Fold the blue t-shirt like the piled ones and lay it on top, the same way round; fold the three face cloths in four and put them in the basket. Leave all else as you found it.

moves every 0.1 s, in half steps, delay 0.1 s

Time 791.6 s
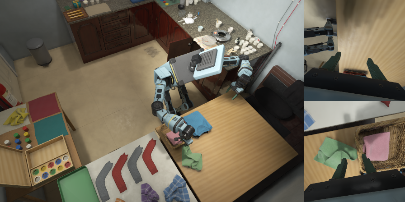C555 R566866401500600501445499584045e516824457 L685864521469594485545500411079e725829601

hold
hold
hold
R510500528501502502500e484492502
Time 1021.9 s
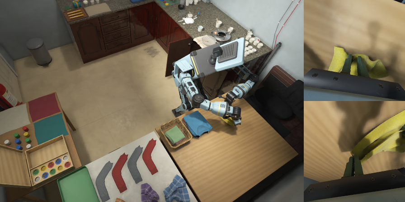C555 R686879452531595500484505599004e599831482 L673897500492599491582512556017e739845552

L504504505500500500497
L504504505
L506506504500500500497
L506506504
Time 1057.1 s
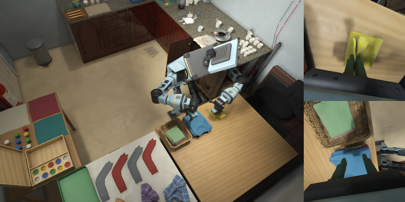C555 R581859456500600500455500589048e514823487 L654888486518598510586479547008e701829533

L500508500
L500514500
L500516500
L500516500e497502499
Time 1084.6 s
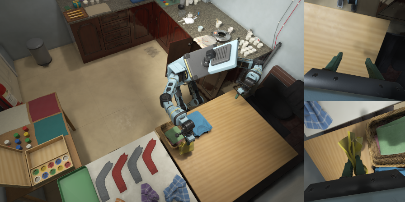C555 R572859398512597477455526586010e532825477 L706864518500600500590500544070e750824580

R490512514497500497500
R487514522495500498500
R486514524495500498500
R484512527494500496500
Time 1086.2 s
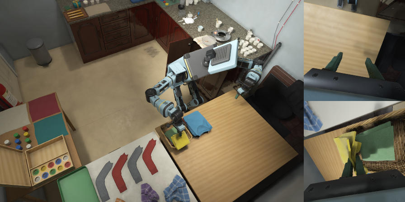C555 R560866420519592467454538580010e502832496 L706864518500600500590500544070e750824580

hold
hold
R500500500
hold
hold
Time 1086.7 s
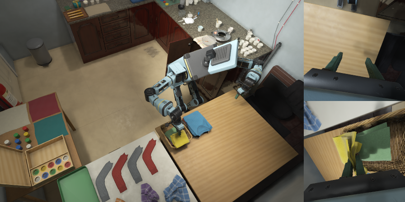C555 R559866422520592467454538580010e500833498 L706864518500600500590500544070e750824580

R500500500498500501500
hold
R497504503
R493510509
R489518517500500500500
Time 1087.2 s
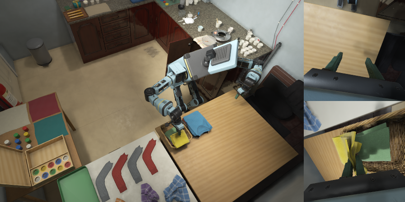C555 R558867422519592467454538580010e500833498 L707864518500600500590500544070e750824580

R487522524501500502500
R486524526503500503500
R486522526503500503500
R485522529505500502500
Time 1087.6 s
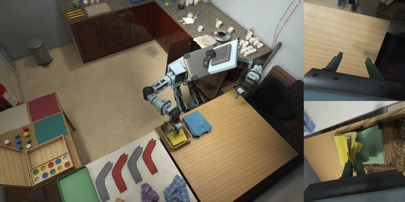C555 R556872427518593468453536580010e497834502 L706864518500600500590500544070e750824580

R483520530506500504500
R483516530508500504500
R485514529508500504500
R486512524508500504500
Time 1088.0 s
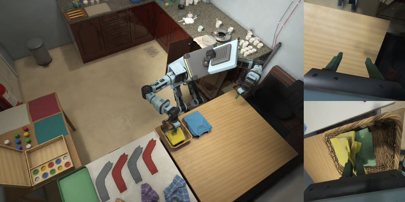C555 R552876434516595473452531582010e494835505 L706864518500600500590500544070e750824580

R490510519
R493504511503500503500
hold
hold
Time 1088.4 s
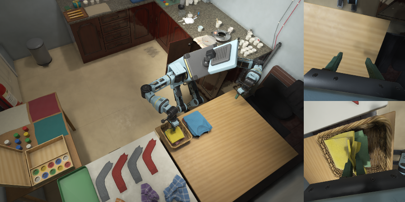C555 R550877437514596475452528583010e492835508 L706864518500600500590500544070e750824580

hold
R496502508500500500515
R494504513500500500531
R491506516
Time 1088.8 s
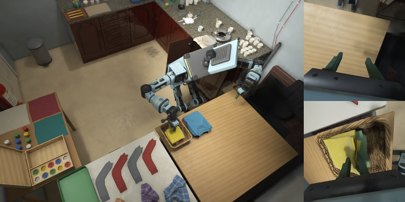C555 R550878438514596475452528583029e492835508 L707864518500600500590500544070e750824580

R490506514502500499520
R490506514
R494504513
R497502510
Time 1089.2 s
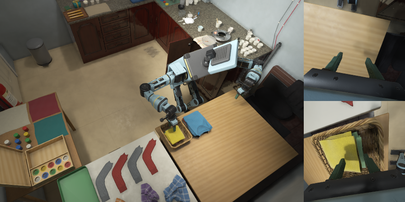C555 R548879441514596476452528583056e490835511 L706864518500600500590500544070e750824580

hold
hold
hold
R498488501501498502500
R497472503503498503500
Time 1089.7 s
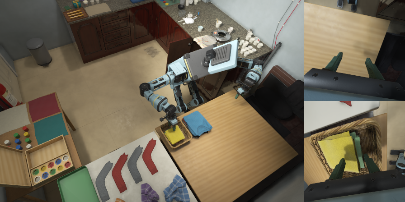C555 R547879442514596476452528583056e489835512 L706864518500600500590500544070e750824580

R499454504506500504500
R499442503508500505500
R503440501510500505500
R509440501510502505500
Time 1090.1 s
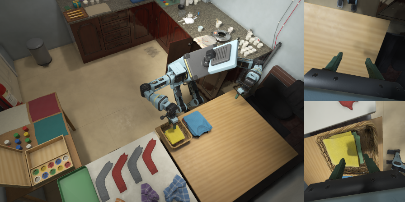C555 R547870443511597480451523584056e491834509 L706864518500600500590500544070e750824580

R517440500511502507500
R525440497511502507500
R533444497510502505500
R535446496510502505500
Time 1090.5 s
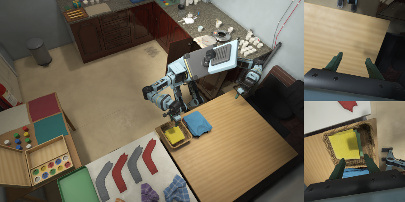C555 R550857443507599487451514586056e498832501 L706864518500600500590500544070e750824580

R530458495508502505500
R524470496506502504500
R512486498e511474496
R504494499
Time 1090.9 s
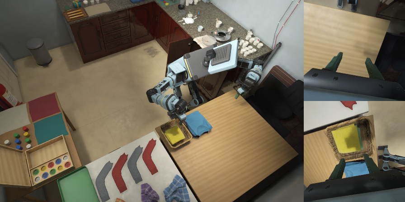C555 R557847442503600493452507588056e506828492 L707864518500600500590500544070e750824580

hold
hold
hold
hold
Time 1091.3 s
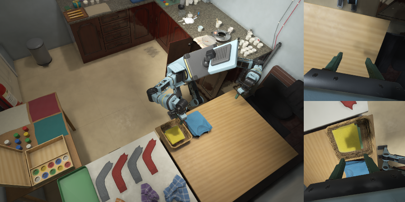C555 R558847441503600494452507588056e506826493 L706864518500600500590500544070e750824580

R496496508500500500513 L501486508500500500510
R493490515498500501527 L501472519500500500520
R490482521497502499500 L501460525
R487480524497502499526 L500454530500500500510
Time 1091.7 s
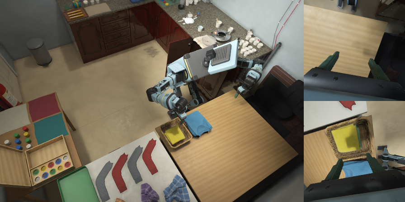C555 R557845444503600493452508588078e505826494 L707860521500600500590500544090e751823581

R487480524497502499500 L500450530
R487480524497502499514 L500450530500500500510e502470523
R489482521 L499458526e499466522
R492486518499500498500 L499466522
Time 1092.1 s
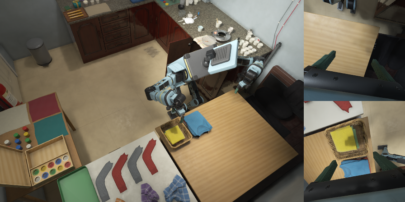C555 R554841449504599491454510588110e502826496 L707850527500600499590500544109e751819586

R497492510 L502482512
L501494504
R500500500
hold
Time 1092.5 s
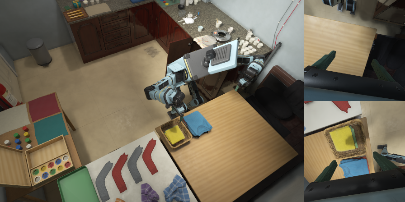C555 R553839450505599490454511588110e501825498 L707846529500600500590500544109e751816588

hold
hold
hold
hold
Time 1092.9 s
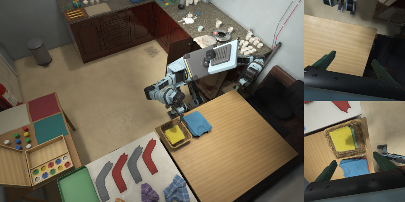C555 R553839451505599491454511588110e501825498 L707846529500600500590500544109e751816588

hold
hold
hold
hold
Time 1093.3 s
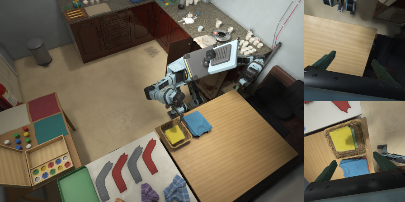C555 R553839450505599491454511588110e501825498 L707846529500600500590500544109e751816588

done
